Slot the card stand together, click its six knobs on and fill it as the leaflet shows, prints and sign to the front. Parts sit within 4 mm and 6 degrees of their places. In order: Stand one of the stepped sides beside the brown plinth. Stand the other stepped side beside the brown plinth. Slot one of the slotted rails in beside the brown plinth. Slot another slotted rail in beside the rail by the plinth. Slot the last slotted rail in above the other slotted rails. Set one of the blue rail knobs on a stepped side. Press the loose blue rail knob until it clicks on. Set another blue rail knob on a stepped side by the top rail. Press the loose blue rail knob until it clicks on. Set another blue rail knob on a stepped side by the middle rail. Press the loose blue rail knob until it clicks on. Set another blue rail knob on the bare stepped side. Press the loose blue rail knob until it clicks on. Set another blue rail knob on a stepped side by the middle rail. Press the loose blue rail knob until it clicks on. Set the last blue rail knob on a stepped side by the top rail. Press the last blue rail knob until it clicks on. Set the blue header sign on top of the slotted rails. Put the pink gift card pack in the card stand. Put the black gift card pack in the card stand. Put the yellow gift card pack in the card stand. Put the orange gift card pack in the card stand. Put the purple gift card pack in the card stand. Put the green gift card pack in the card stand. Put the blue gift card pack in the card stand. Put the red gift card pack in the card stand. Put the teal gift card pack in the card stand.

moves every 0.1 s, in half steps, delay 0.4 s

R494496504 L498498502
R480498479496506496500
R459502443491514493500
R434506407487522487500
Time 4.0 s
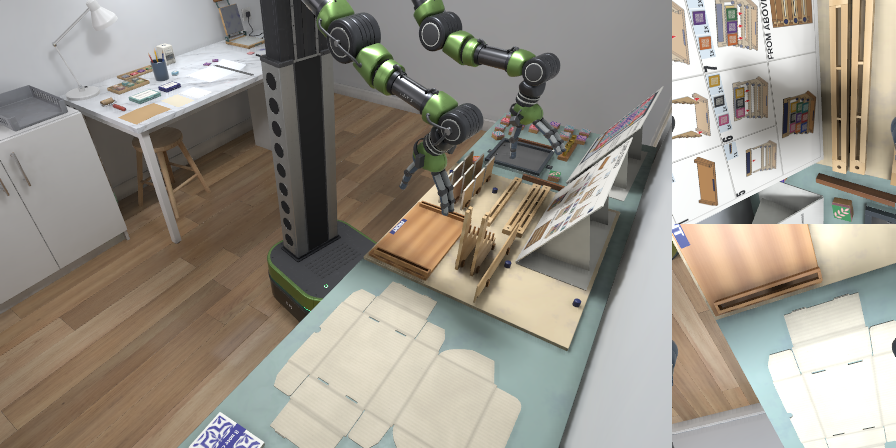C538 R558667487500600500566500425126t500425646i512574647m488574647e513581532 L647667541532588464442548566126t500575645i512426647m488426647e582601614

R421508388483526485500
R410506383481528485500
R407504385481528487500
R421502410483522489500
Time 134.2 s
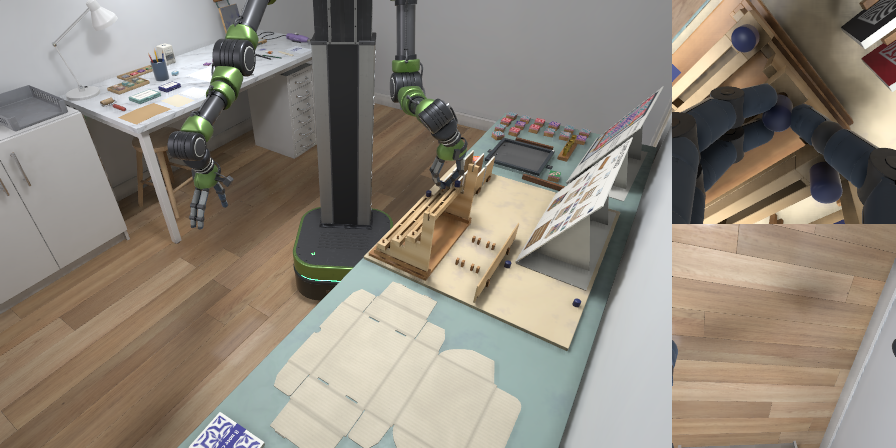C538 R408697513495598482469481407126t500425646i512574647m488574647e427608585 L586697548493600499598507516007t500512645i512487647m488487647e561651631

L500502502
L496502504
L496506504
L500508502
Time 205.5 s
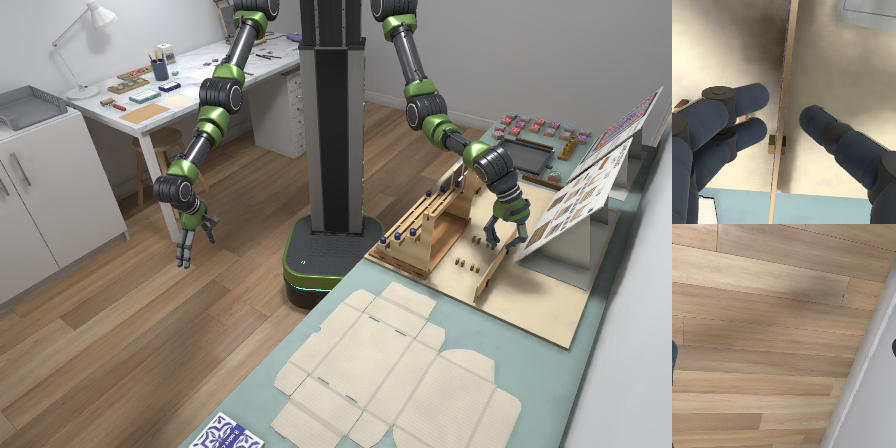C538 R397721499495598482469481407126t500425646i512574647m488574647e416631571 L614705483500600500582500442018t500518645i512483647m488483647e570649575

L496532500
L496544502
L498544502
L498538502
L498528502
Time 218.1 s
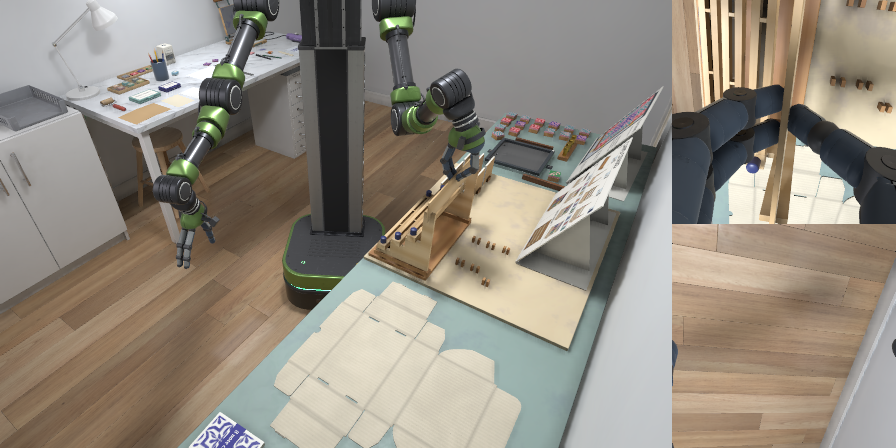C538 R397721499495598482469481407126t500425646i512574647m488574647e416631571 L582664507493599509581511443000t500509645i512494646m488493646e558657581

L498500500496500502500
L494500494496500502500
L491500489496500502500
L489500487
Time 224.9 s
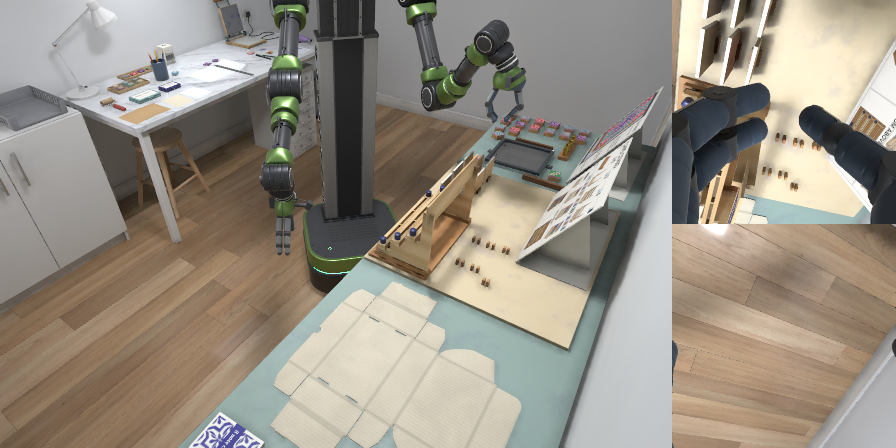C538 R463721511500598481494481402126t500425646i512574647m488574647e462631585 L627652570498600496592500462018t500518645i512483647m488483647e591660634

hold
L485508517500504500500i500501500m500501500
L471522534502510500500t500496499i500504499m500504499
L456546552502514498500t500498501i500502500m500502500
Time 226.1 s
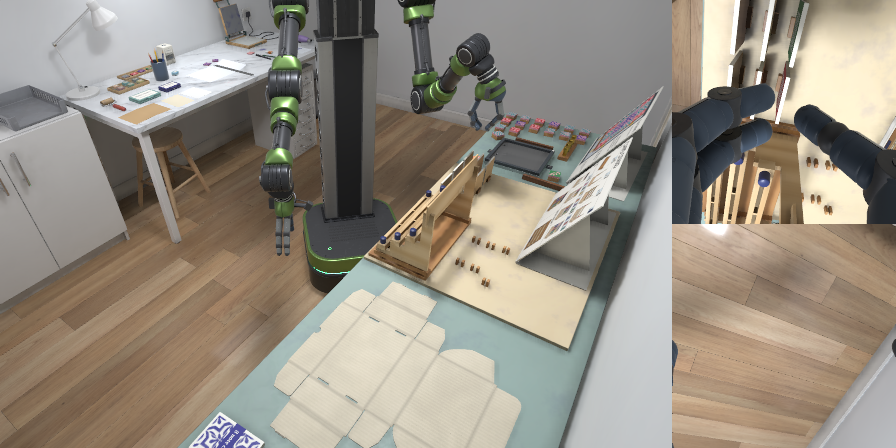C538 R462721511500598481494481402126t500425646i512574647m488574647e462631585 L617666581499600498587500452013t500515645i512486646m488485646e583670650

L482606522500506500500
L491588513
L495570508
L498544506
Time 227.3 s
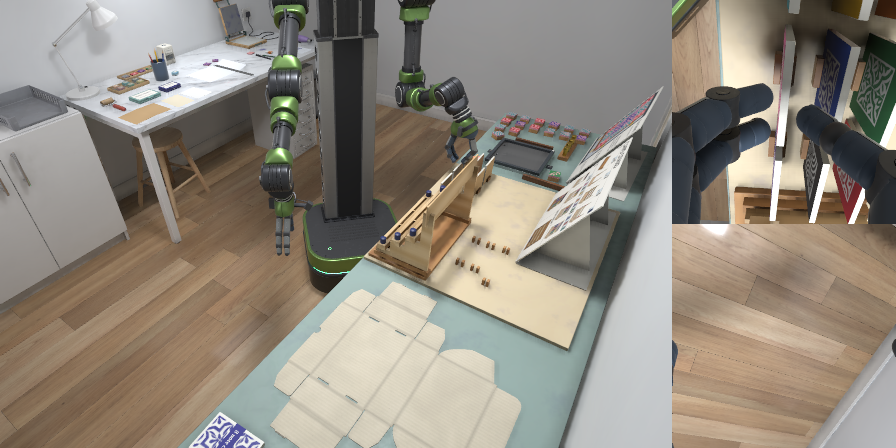C538 R462721511500598481494481402126t500425646i512574647m488574647e462631585 L607701592500600500581500442014t500516645i512485646m488485646e573677681

L500534500
L500534500
L500530502
L500526502
hold
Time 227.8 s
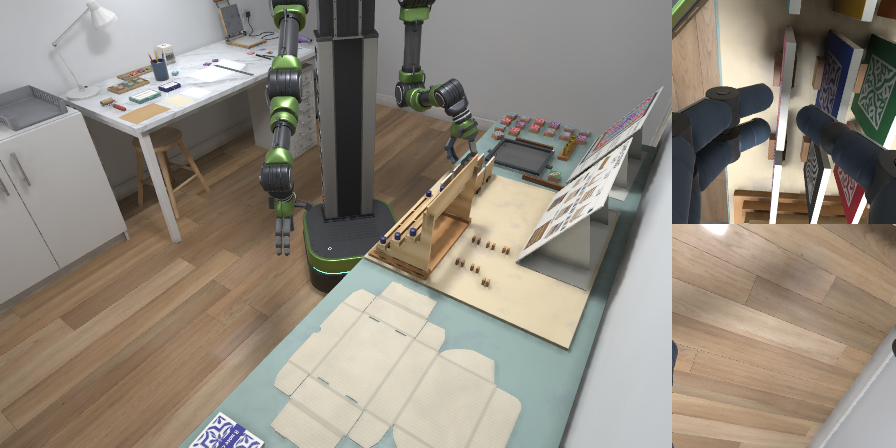C538 R462721511500598481494481402126t500425646i512574647m488574647e462631585 L607703592500600500581500442014t500516645i512485646m488485646e573677682

hold
hold
hold
hold
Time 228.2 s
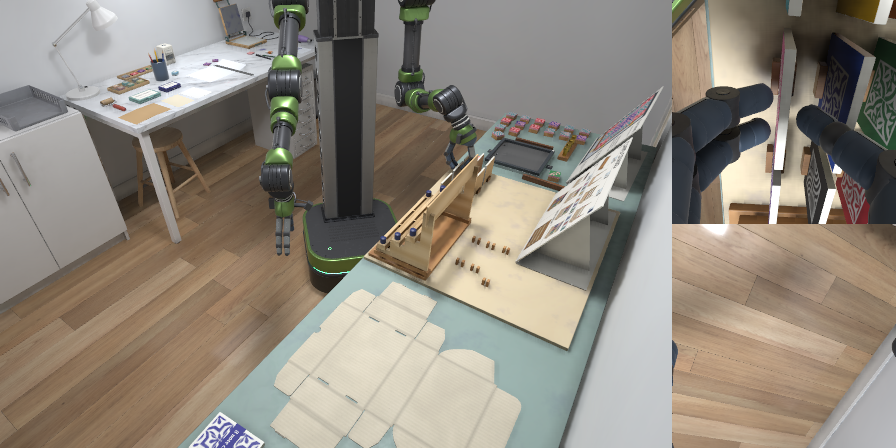C538 R462721511500598481494481402126t500425646i512574647m488574647e462631585 L607708592501600500581499442014t500516645i512485646m488485646e573677683

Lt500495500i500504500m500505500
hold
Li500504500m500505500
Lt500495500i500505500m500505500
Lt500495500i500505500m500505500
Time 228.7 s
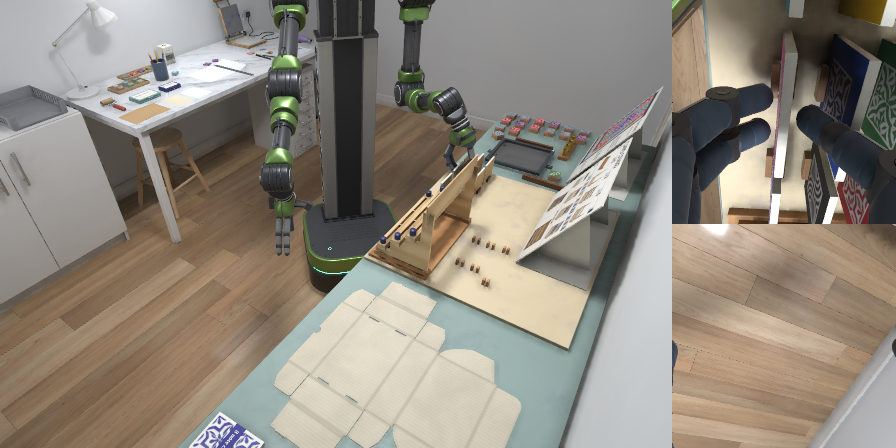C538 R462721511500598481494481402126t500425646i512574647m488574647e462631585 L607709592501600500581499442014t500516645i512485646m488485646e573677684

Lt500501500i500505500m500501500
L500500502t500498499i500501499m500502499
Lt500494497i500503498m500505498
Lt500490495i500504497m500506497
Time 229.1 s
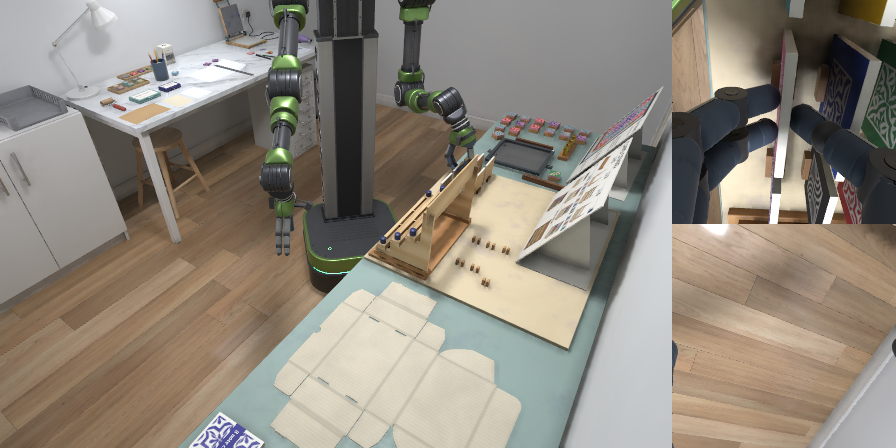C538 R462721511500598481494481402126t500425646i512574647m488574647e462631585 L607709592501600500581499442004t500511646i512490647m488490647e573677684

Li500505498
L500484502i500506497m500507497
L500456502t500492497
L500420500
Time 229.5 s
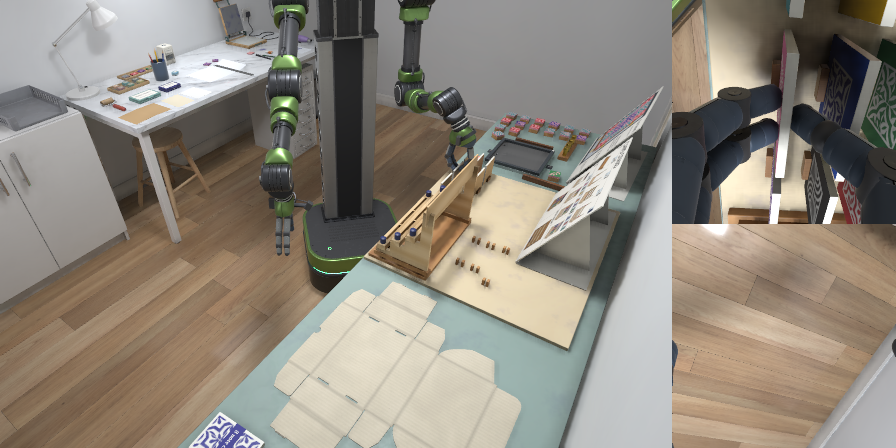C538 R462721511500598481494481402126t500425646i512574647m488574647e462631585 L607709592501600500581499442003t500510645i512491646m488491647e573677684

L500388500i500506498
L498368498
L496358496
L493354493500500498500
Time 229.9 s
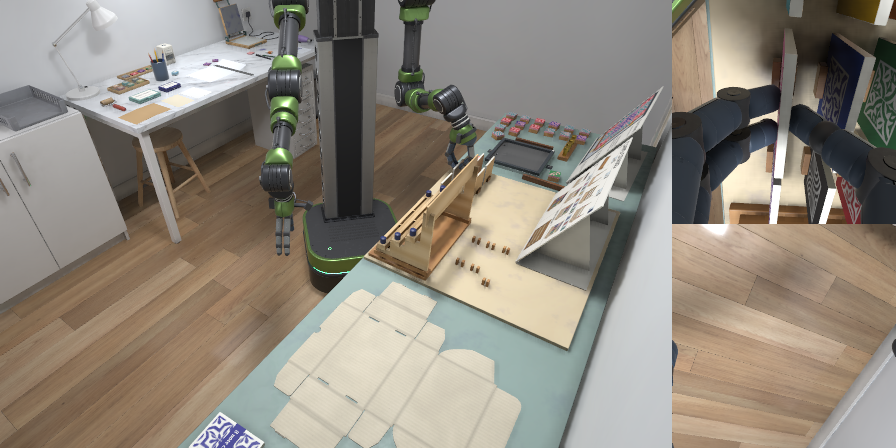C538 R462721511500598481494481402126t500425646i512574647m488574647e462631585 L607706592501600500581499442002t500510645i512491646m488491646e573677683

L491352487498500498500
L484366471496498496500
L472388446491498493500
L459422419489500487500
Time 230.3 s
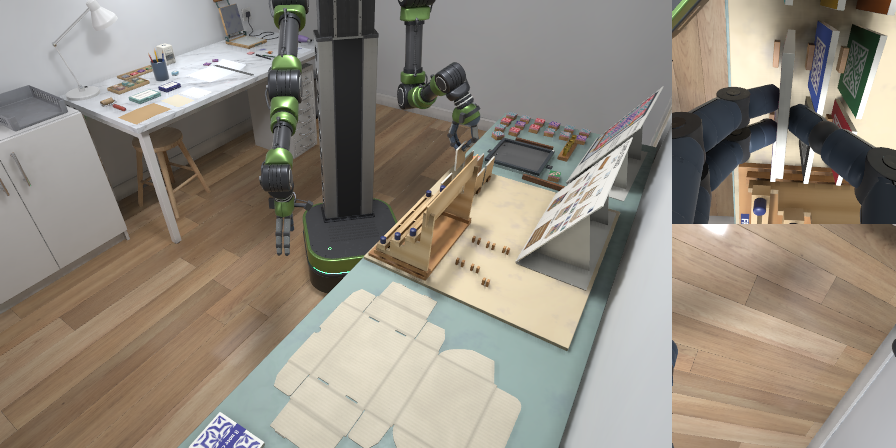C538 R462721511500598481494481402126t500425646i512574647m488574647e462631585 L607686591501600499581499442002t500509645i512490646m488491646e575676675

L446458396485500483500
L438484383482500481500
L434500375480500481500
L434504373478500480500
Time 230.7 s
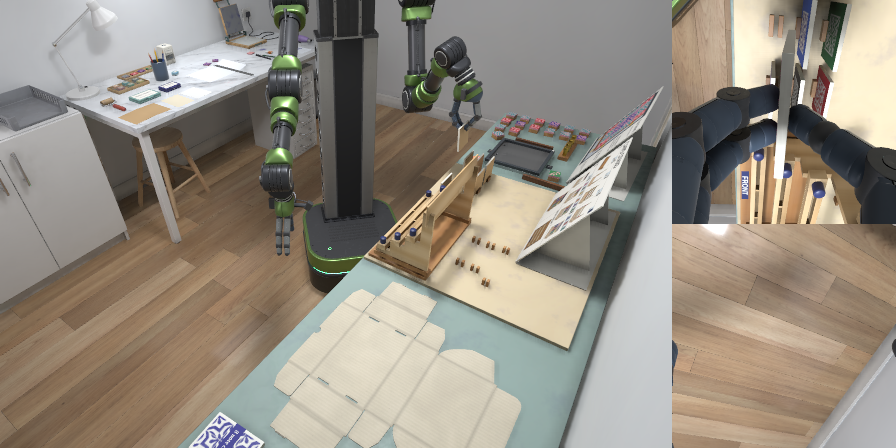C538 R462721511500598481494481402126t500425646i512574647m488574647e462631585 L604666586504600496581495442002t500509645i512490646m488491646e577673660

L434506373478500480500
L434508373478502480500
L434510371478502480500
L440524382480502481500
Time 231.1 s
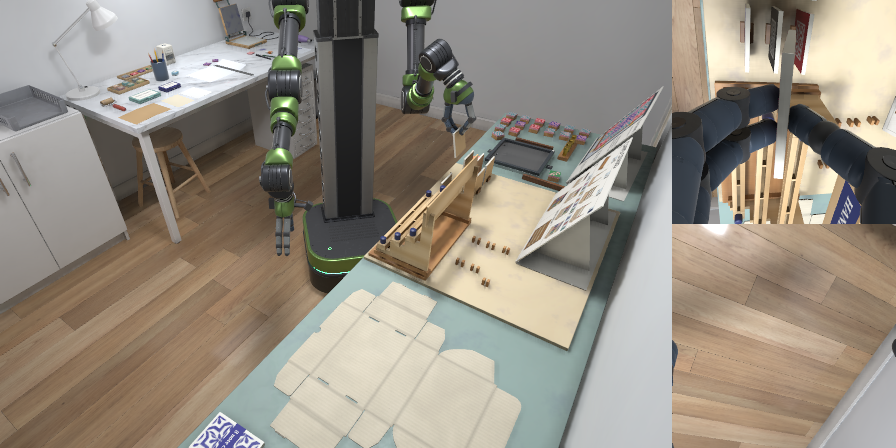C538 R462721511500598481494481402126t500425646i512574647m488574647e462631585 L595663567514598488580482443001t500509645i512490646m488491646e573670649

L450544402483502485500
L464560431487502489500
L479566460
L491556483494500496500
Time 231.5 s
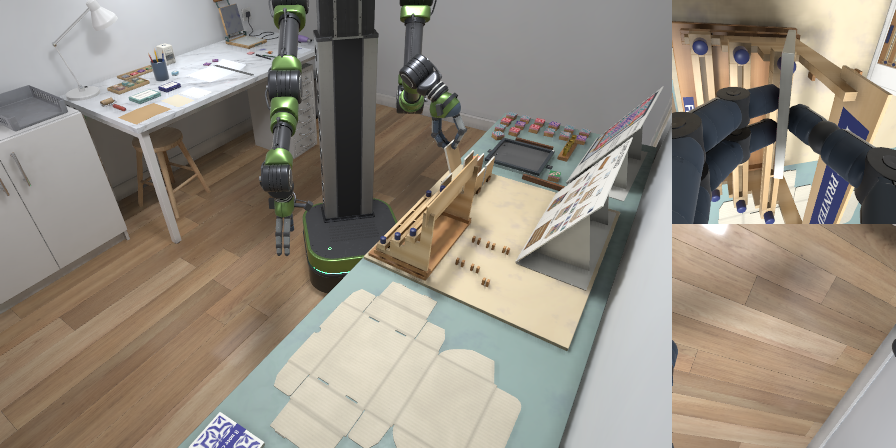C538 R462721511500598481494481402126t500425646i512574647m488574647e462631585 L585664546525594477577467446001t500509645i512490646m488491646e567666641

hold
hold
L502506502
hold
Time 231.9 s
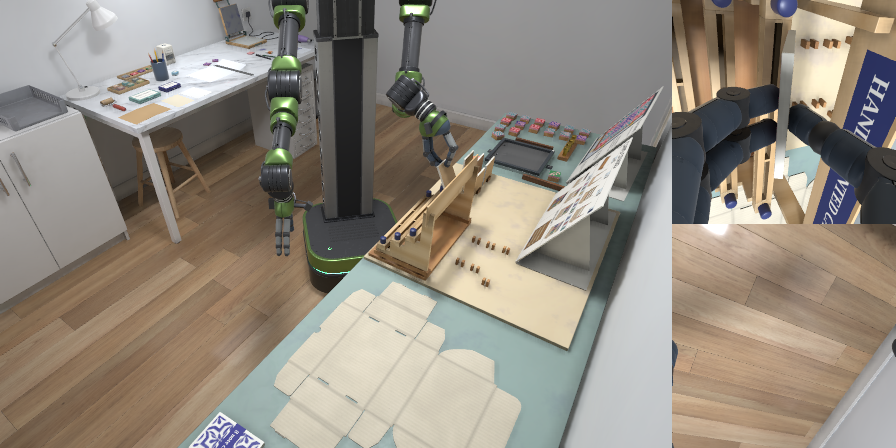C538 R462721511500598481494481402126t500425646i512574647m488574647e462631585 L579673535530591472575459448001t500509645i512490646m488491646e564664638

hold
hold
hold
hold
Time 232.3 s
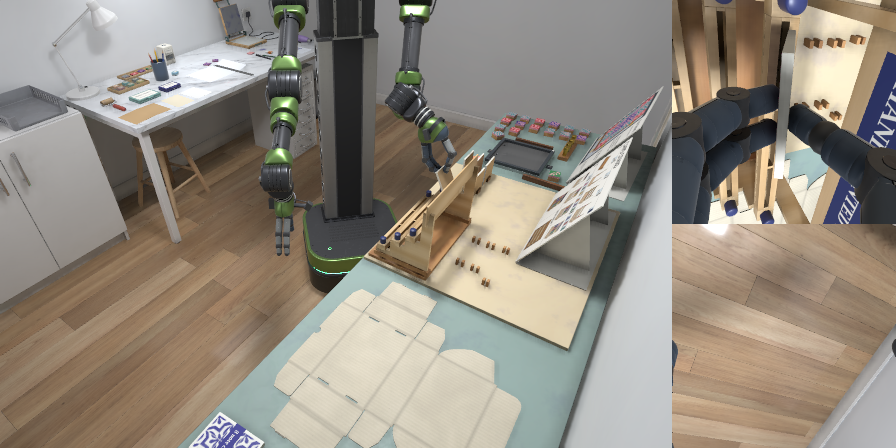C538 R462721511500598481494481402126t500425646i512574647m488574647e462631585 L579676535530591471575458448001t500509645i512490646m488491646e564665639

L502498502
hold
Lt500493498i500507497
hold
L502498504
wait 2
L502502502500502498500
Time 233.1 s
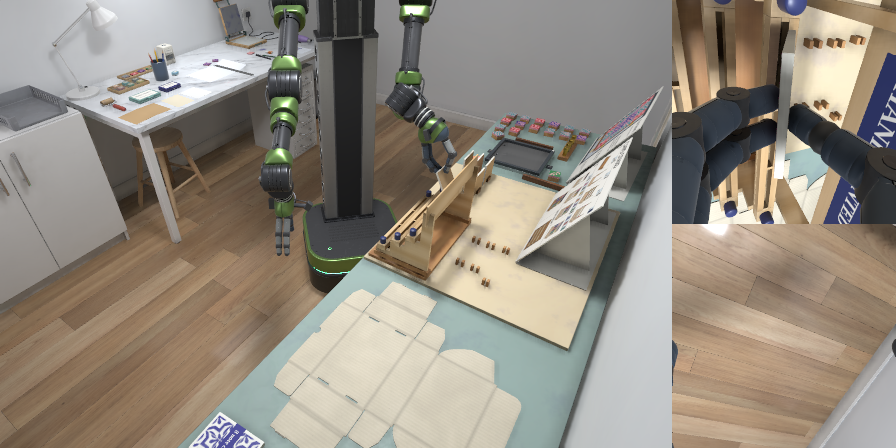C538 R462721511500598481494481402126t500425646i512574647m488574647e462631585 L579676534530591471575458448002t500509645i512490646m488491646e564665639

L502508502500504496500
L500510504
L498510504
L498506506
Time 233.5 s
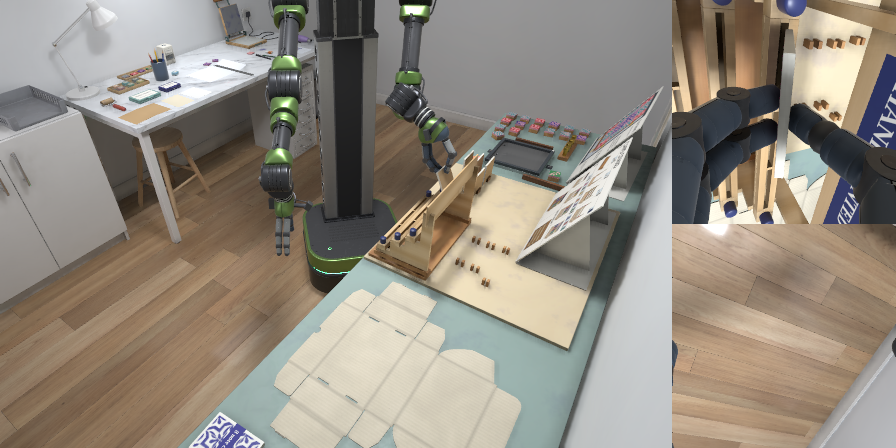C538 R462721511500598481494481402126t500425646i512574647m488574647e462631585 L579676535530591471575458448002t500509645i512490646m488491647e564665639

L499504508
L499502510
L501502510502500504500
L510500503509500513500
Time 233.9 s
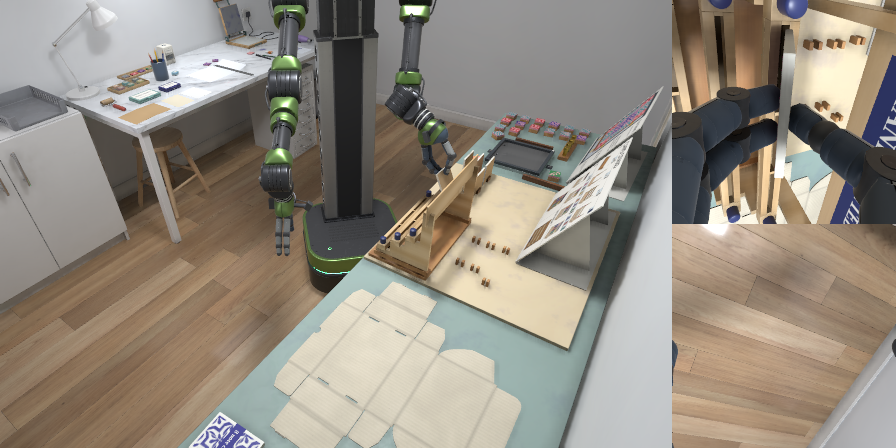C538 R462721511500598481494481402126t500425646i512574647m488574647e462631585 L579678535532590470573457447002t500509645i512490646m488491647e564666640

L520496496516502523500
L527494488520500526500
L527494482518500521500
L524500480510500505500
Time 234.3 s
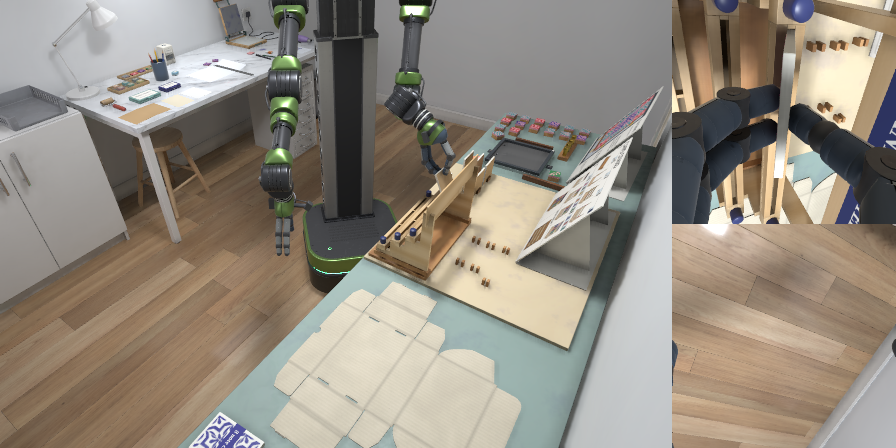C538 R462721511500598481494481402126t500425646i512574647m488574647e462631585 L579679536531590471573458447002t500509645i512491646m488491647e564666641

L520504478501498488500
L513510481494500476500
L509512483490500471500
L505510490490500477500
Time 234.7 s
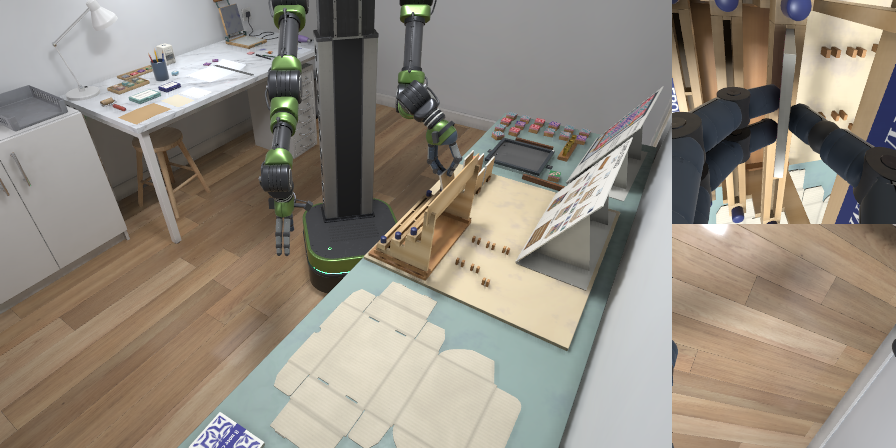C538 R462721511500598481494481402126t500425646i512574647m488574647e462631585 L582678534520596480577472443002t500509645i512491646m488491647e566663636

hold
hold
Lt500491496i500505499m500506498
hold
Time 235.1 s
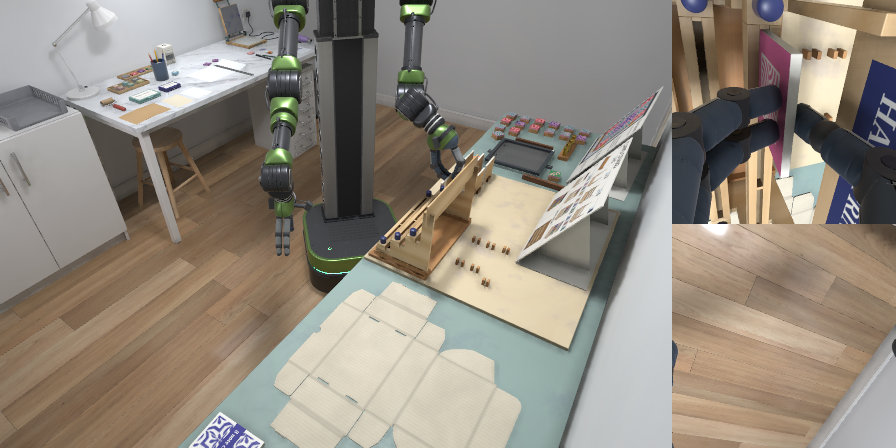C538 R462721511500598481494481402126t500425646i512574647m488574647e462631585 L585680530530593478574462444002t500511646i512491646m488491646e566662634

hold
Lt500495498i500502499m500503499
Lt500499500i500500499m500501500
Lt500501500i500498500m500498500
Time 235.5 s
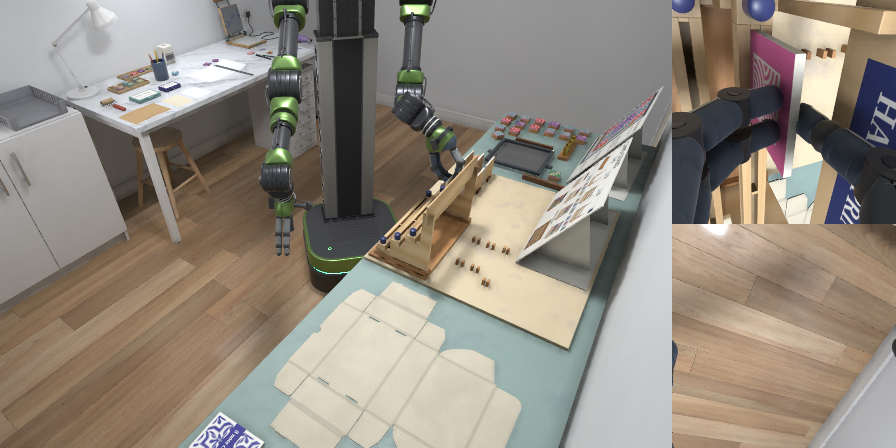C538 R462721511500598481494481402126t500425646i512574647m488574647e462631585 L585680530534591476573458445003t500511646i512491646m488492646e565663635

Lt500503500i500497500m500497500
Lt500504499i500496500m500495500
Lt500504499i500496500
hold
Li500499501
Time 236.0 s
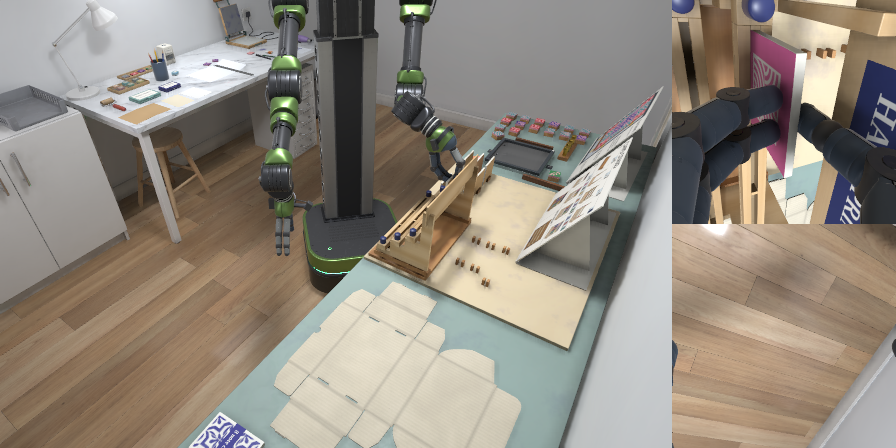C538 R462721511500598481494481402126t500425646i512574647m488574647e462631585 L585680530534591476572458445005t500513647i512490645m488491646e565663635

L500484504t500500499i500499501m500499501
L502458506
L510436519504500506500m500499500
L522424546509498513500t500499500
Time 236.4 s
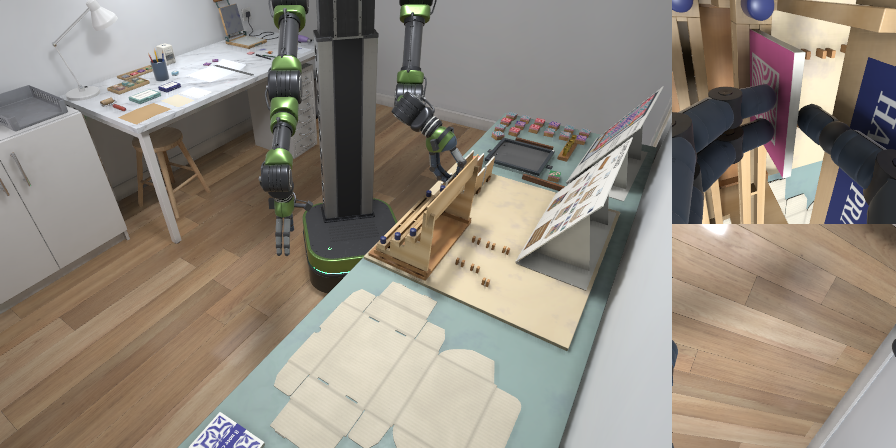C538 R462721511500598481494481402126t500425646i512574647m488574647e462631585 L585680530534591476572458445013t500517646i512486646m488487646e565663635

L536436575514498521500
L548462602518498527500
L556490618522498530500
L558506624525498534500
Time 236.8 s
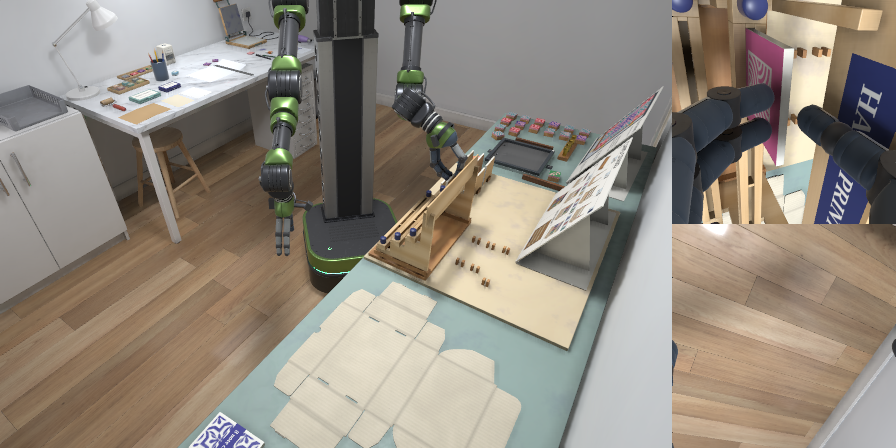C538 R462721511500598481494481402126t500425646i512574647m488574647e462631585 L585676530534591476573459445014t500517645i512486646m488486647e565662634

L556528620523498532500
L551552608520498530500
L541582589518498525500
L529606566514498519500
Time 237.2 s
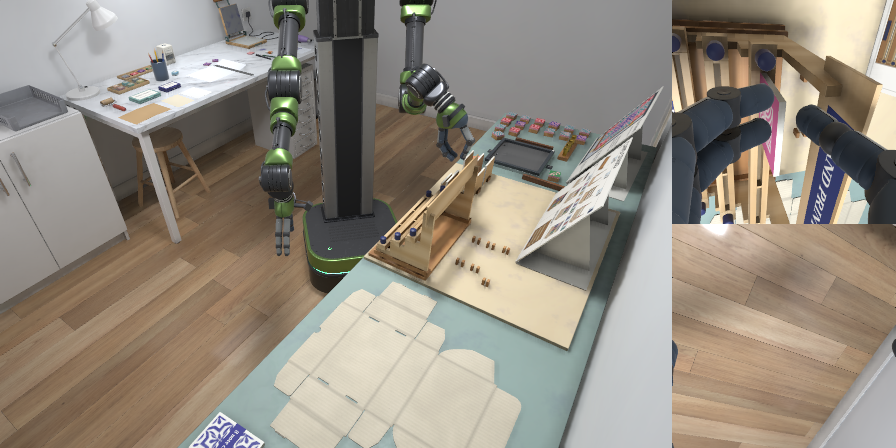C538 R462721511500598481494481402126t500425646i512574647m488574647e462631585 L591668544522596484578473443013t500516645i512485646m488485646e570664637

L520616545509500511500
L510616527505500508500
L505602518
L503584510
